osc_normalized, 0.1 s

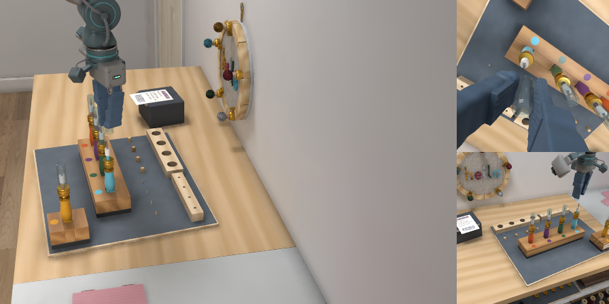R 498 153 229, 0 1 -100, -52 85 0, 16. Base. Camera 625 -1000 822, 11 86 -51, 99 -10 4

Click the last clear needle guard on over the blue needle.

[-0.012, -0.019, -0.005, 0.000, 0.000, 0.000, 0.99, 0.000, 0.000, 0.000]
